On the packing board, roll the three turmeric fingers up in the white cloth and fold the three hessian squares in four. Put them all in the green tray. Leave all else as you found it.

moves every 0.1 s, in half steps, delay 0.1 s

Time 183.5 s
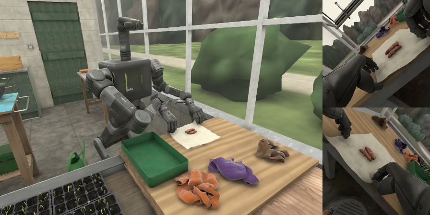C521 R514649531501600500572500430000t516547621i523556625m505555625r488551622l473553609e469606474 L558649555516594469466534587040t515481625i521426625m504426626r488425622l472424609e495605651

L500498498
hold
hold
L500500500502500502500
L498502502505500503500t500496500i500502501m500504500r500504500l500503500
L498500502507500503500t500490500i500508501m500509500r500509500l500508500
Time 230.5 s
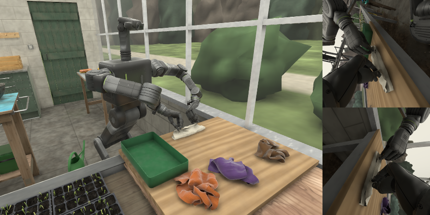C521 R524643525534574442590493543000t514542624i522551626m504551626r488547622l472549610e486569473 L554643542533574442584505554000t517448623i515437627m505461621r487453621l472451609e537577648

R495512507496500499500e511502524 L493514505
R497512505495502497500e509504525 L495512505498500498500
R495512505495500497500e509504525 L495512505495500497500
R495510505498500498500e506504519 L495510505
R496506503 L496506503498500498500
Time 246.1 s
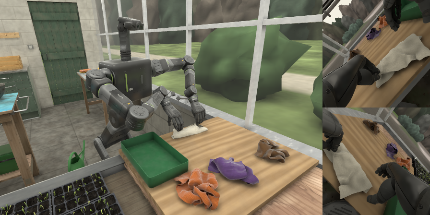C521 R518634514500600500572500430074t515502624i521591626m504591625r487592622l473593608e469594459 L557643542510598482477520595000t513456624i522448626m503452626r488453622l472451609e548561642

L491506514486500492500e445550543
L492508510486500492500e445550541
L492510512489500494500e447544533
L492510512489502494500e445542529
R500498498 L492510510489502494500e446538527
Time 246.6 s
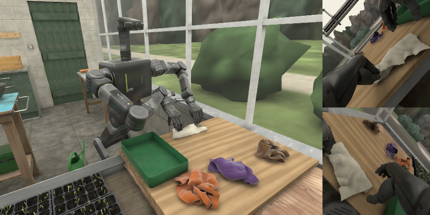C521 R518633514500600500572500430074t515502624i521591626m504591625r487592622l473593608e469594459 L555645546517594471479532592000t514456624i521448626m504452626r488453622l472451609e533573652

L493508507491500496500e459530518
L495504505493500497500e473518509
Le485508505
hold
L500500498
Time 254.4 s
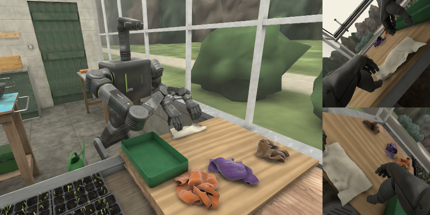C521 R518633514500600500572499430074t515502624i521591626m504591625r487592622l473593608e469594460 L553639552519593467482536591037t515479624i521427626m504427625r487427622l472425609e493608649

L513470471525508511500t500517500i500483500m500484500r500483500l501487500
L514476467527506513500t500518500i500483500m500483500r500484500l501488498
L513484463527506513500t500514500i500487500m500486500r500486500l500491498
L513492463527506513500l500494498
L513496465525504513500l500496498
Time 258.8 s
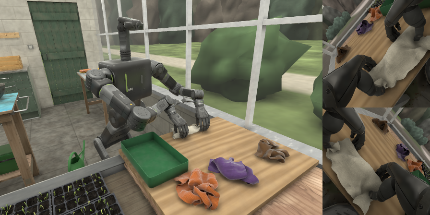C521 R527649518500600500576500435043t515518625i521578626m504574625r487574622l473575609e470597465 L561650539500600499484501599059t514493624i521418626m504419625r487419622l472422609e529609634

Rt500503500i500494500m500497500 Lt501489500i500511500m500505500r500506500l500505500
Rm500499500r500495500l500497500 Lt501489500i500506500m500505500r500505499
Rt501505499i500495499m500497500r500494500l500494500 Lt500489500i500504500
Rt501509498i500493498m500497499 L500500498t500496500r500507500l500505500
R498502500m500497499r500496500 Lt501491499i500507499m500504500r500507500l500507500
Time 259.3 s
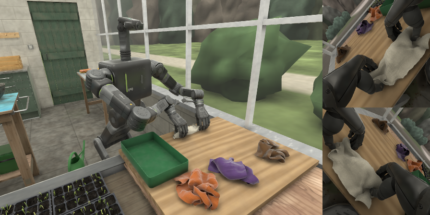C521 R527649518500600500576500435029t515525624i521571625m504568625r487567622l473568609e470597465 L561650539500600500484501599037t515482625i521430626m504430625r487430621l472428609e529609634

Rm500498500l500498500 L500502498500500500500t501491498i500507498m500505499r500507500l500507500
Rt500500501i500499500r500498500 Li500506499r500505500
R500502498t500498501i500500501l500498500 L498500498t500494499i500504500m500503500r500504500l500503500
Rt500497501r500498500 Lt500498500m500502500l500502500
Rt499495501i500501501r500498500l500498500 Lm500502500r500503500l500503500
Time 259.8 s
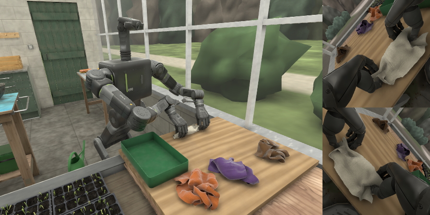C521 R527650519500600500576500435020t516530623i521566625m504566625r487563622l472565609e470597465 L561650539500600500484500599021t516473623i521438625m504436625r487439622l472437609e529609634

Rt499496501m500499501l500498500 Lt500501501m500502500r500503500l500503500
Ll500503500
Rt500499500i500501500m500499500r500499500 Lt500501500m500502500r500502500
Rm500499500l500499500 Li500501500r500502500l500502500
Rr500499500 L498500498
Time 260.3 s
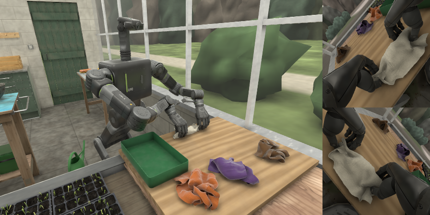C521 R527649519500600500576500435023t515528624i521566625m504565625r488561622l472563609e470597465 L561650539500600499484501599019t516473624i521439625m504438625r487443622l472441609e529609634

R498502498e494510503 L493498497t500501501
Rt500503500i500498500m500498500e493514503 L491498498t500497500i500502500m500501500
Rt501508499i500496500m500497500 Lt500493499i500504500m500502500
Rm500497499 Lt500492499m500503500r500501500l501501500
Rt500506498i500496499r500499500l500499500 Lt500494499i500504499m500504500r500502500l500502500
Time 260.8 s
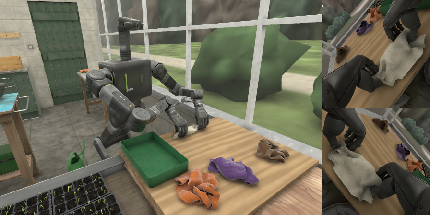C521 R527649519500600500576500435016t516532624i521564625m504563625r488560622l472562609e470599465 L560650539500600500484501599014t515470623i521442625m504440625r487444622l472442609e529609634

Rt500504499i500496499m500498499r500498500l500498500 Lt500495499i500504499r500503500l500503500
Rm500498500 Li500504499m500503499r500503500l500503500
Lt500497499
Ri500498500r500499500 Li500503500m500502500r500502500
Rt500502500m500499500r500499500l500499500 Lt500497500m500502500l500501500
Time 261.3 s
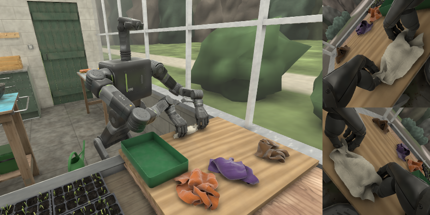C521 R527650518500600500576500435009t516537622i521561624m504560624r488558622l472560609e469599465 L560650539500600499484501599005t515465622i521446624m504444624r487448622l472446609e529609634

R498500498i500497500 Ll500501500
R498498498m500499500r500498500l500499500 L500496498t500496499i499503499m500503499r500502500l500502500
R498494498t500502500m500498500l500498500 L500494498i499504499l500502500
R500490498i500497500r500498500 L499490496m500503500r500502500
R502486498t500503500m500498500 L499486496
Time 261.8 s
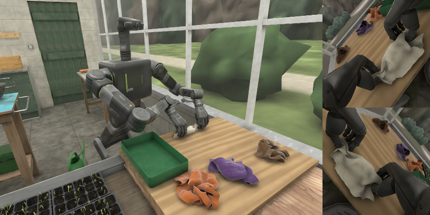C521 R527649518500600500576500435005t516538623i521559625m504558625r488556622l472558609e470599465 L560649539500600499484501599002t515464623i520447625m504446624r487450622l472448609e529609634

R502484498t500503499i500497499m500498500r500498500l500498500 L499484496t500496500l500501500
R502484498t500503499i500497499m500498500r500498500 L499484496i500503499r500501500
R500484498t500503499l500498500 L499484496t501495499i500504499m500502499l500502500
R500486498m500498500 L500484498t501494498m500503499r500502500
R502486498r500499500 L500484498i500505499
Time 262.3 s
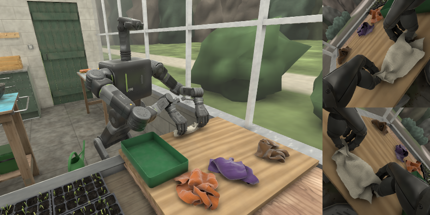C521 R528645518500600500576500435002t516540623i521557624m504556625r488554622l472555609e471597464 L560645538500600499484501599002t515464623i521447625m504447625r487452622l472450609e531608634

R502486498i500497499 L499486496
R499484496 L499486496
R499486496t500503499l500499500 L497486496
R500488498r500499500 L498488498
R500492500 L500492498
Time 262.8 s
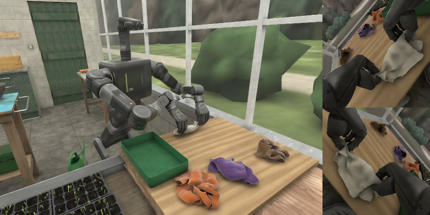C521 R528642518500600500576500435001t516540623i521557624m504556625r488553622l472555609e471595464 L560642537500600499484501599001t515464623i521448625m504448625r487453622l472451609e532607633

hold
R500498498
L498498498
R498498498
hold
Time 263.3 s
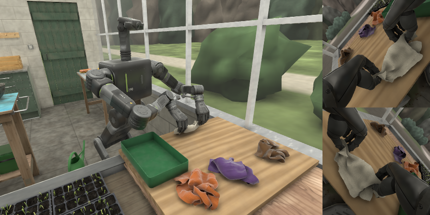C521 R528641518500600500576500435001t516540623i521557624m504556625r488552622l472554609e471595464 L560641537500600499484501599001t515464623i521448625m504448625r487453622l472451609e533606633

hold
hold
hold
hold
hold
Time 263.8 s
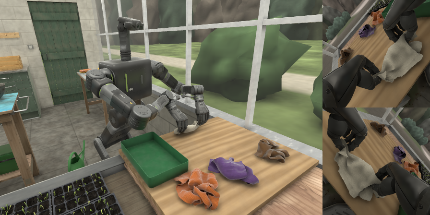C521 R528641518500600500576500435001t516540623i521557624m504556625r488552622l472554609e471595464 L560641537500600499484501599001t515464623i521448625m504448625r487453622l472451609e533607633

hold
R500494498 L500494498
R499490496 L501490496
R501486494 L503486495
R500484492 L503484495
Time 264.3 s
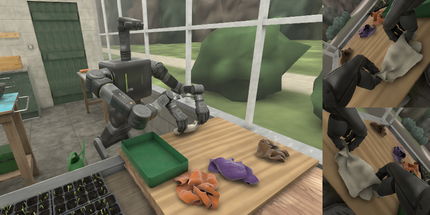C521 R528640517500600500576500435001t516540623i521557624m504556625r488552622l472554609e472594463 L561640537500600499484501599001t515464623i521448625m504448625r487453622l472451609e534606633

R500482492 L503482493
R500482492e499498496 L503480493
R500482492 L503482493
R500482492 L505482493
R500482492 L503482493
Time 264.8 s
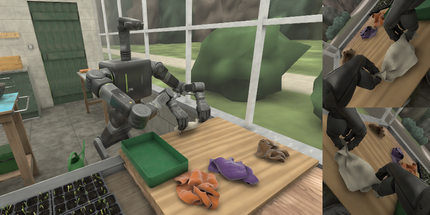C521 R529636516500600500576500435001t516540623i521557624m504556625r488552622l472554609e472593462 L562636535500600499484501599001t516464623i521448625m504448625r487453622l472451609e537605631

R500484492e504478491 L503484493
R501486494e508472490 L503486493
R501488496e507478495 L501490496
Re504490497 L500494498
hold
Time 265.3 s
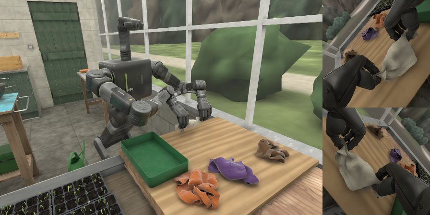C521 R530632514500600500576500435001t516540623i521557624m504556625r488552622l472554609e473588460 L563633534500600500484500599001t516464623i521448625m504448625r487453622l472451609e538604630

hold
hold
R497490496 L499488496
R497480493 L500478490
R493470487e504472487 L498468480502504502500
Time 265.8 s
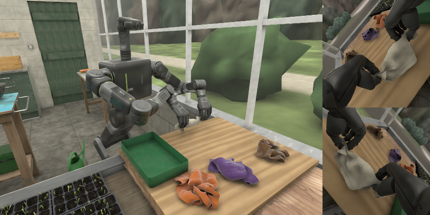C521 R529631514500600500576500435001t516540623i521557624m504556625r488552622l472554609e473587460 L563631533500600499483501599001t516464623i521448625m504448625r487453622l472451609e539604629

R491466483502504498500e505460483 L496464470502510502500
R486468482502508500500e503466483 L496468460502512500500
R482474479502510502500e499470484 L494474456502514500500
R479480478502510502500e496466480 L489480453502518502500
R479486478502512500500e497462482 L488484451502518502500
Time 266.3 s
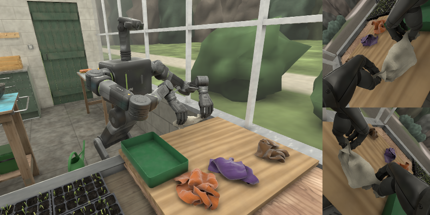C521 R526623509500600502571501430001t516540623i521557624m504556625r488552622l472554609e473577454 L562623523499600502496498600001t516464623i521448625m504448625r487453622l472451609e548605616

R477490478502512502500e497464482 L486490452502516500500
R477492478502510502500e495464483 L483492454500516500500
R475494478502510500500e493464483 L481494455502516500500
R475494478502510500500e491462483 L481494453502516500500
R473496479502510502500e491464483 L479494453502516500500
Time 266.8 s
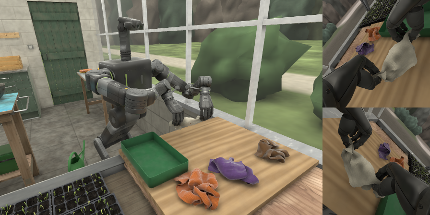C521 R520622503500600504564503423001t516540623i521557624m504556625r488552622l472554609e471567449 L558622510499600504511496599001t516464623i521448625m504448625r487453622l472451609e552607600

R475496478502510502500e491464485 L479496455502514500500
R473496479502510500500e489466484 L477496456502516500500
R473496479502510500500e485478485 L477494456502516500500
R474496481502510500500 L475496456502516500500
R476496480504510499500 L475496456502514500500
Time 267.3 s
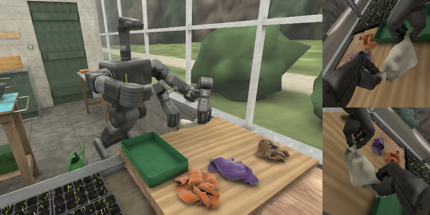C521 R514621497500600506556505417001t516540623i521557624m504556625r488552622l472554609e467560444 L552621498500600506526494596001t516464623i521448625m504448625r487453622l472451609e554607585

R474498481504510499500 L473496456502514500500
R474496481502510500500 L473496456502514500500
R474496483502512500500 L471496457502516500500
R474498483502512500500e485488487 L472496459502516500500
R474498483502510500500e485472487 L470496459502514500500
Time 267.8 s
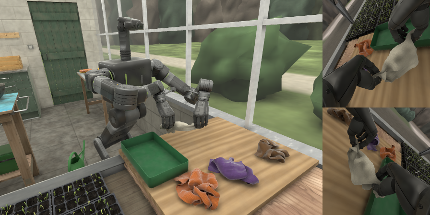C521 R507621492502600509547507412001t516540623i521557624m504556625r488552622l472554609e461560440 L546621486501600509540491591001t516464623i521448625m504448625r487453622l472451609e553606571

R476496482502510500500e486464489 L470498461502514498500
R474496483502512500500e486464491 L470496459502516498500
R472498483502512500500e484478489 L468498459502516500500
R475498485502512498500 L466498462500514500500
R475500485502512498500 L466498464500512498500
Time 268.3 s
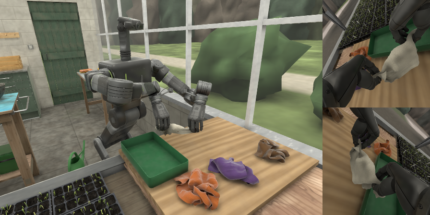C521 R501621487504599510538508408001t516540623i521557624m504556625r488552622l472554609e457554437 L537621475503599510552489585001t516464623i521448625m504448625r487453622l472451609e551604558

R475500487502512500500e484496491 L466498464502514498500
R475498487502512500500e484486491 L464498464502514498500
R475498485502512498500e482482489 L464498464502514500500
R475500485502512498500e482484491 L464498464500514500500e490482459
R475500487500512500500 L463498466500514498500e495474464
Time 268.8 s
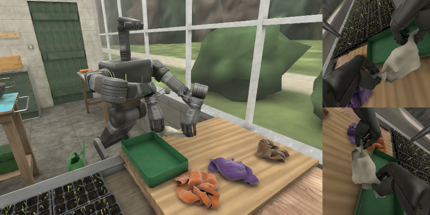C521 R495622483507599512527509404001t516540623i521557624m504556625r488552622l472554609e452551434 L528621465506599512563487577001t516464623i521448625m504448625r487453622l472451609e547600546

R475498487500512500500 L465498466500512498500e491476463
R477500486502512498500 L465500466500512498500
R477500484502512498500 L463500466500514498500
R477500484500512498500e480498490 L463500468502514498500
R477500486500512500500e482490491 L463500468502514500500
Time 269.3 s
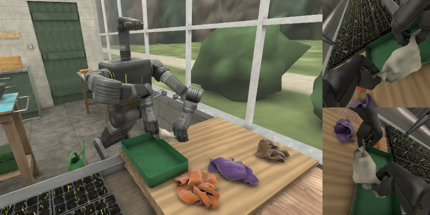C521 R488622478509599512516510402001t516540623i521557624m504556625r488552622l472554609e447551431 L519622455509599512572485568001t516464623i521448625m504448625r487453622l472451609e542595536

R477500486502512500500e480486494 L463500468500514498500
R477502486502514498500e482484493 L463500468500512498500e479476463
R479502486500514498500 L464500470500512498500e485468464
R479500486500512498500 L464500470500514498500e483464467
R479500486500512498500 L462502471500514498500e479464465
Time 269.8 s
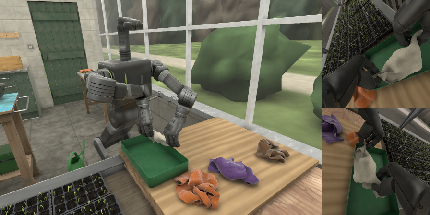C521 R483623473512599511504511401001t516540623i521557624m504556625r488552622l472554609e441548429 L509623446512599511580483558001t516464623i521448625m504448625r487453622l472451609e537588526

R481502487500514498500 L462500471500512498500e477464464
R481504487502514498500 L462502471500512498500e472464463
R479508488502514498500 L462506475502512498500e467466466
R483516495502512498500 L466516484501512496500e470476473
R487526509503510495500 L473526497501508496500e483488485
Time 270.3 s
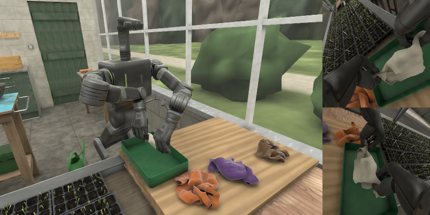C521 R477626469516598511492512401001t516540623i521557624m504556625r488552622l472554609e436551427 L499625438516598511585480548001t516464623i521448625m504448625r487453622l472451609e529579517

R488534521503508495500 L480532514501504496500e502500500
R487534527 L484532523e513504506
R490526524500502498500 L488526523500502498500e514504509
R493516516 L491516518e509500506
R494506509 L494506509500500500500
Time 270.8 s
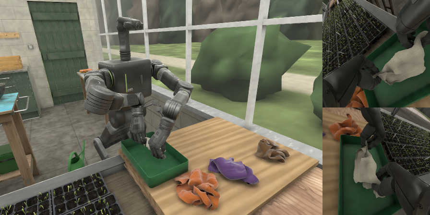C521 R475634474519597512488514402001t516540623i521557624m504556625r488552622l472554609e440559428 L495633442519597511586477546001t516464623i521448625m504448625r487453622l472451609e531579518

R497500505 L499500504
hold
hold
hold
hold
R501496504 L501498504
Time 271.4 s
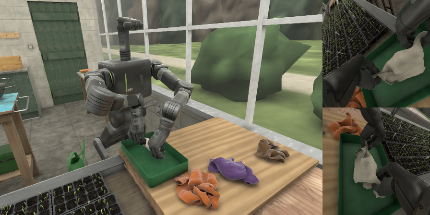C521 R475634475519597512488514402001t516540623i521557624m504556625r488552622l472554609e440559428 L495633442519597512586478546001t516464623i521448625m504448625r487453622l472451609e531579518

R501496506 L501496506
hold
hold
hold
L498498502
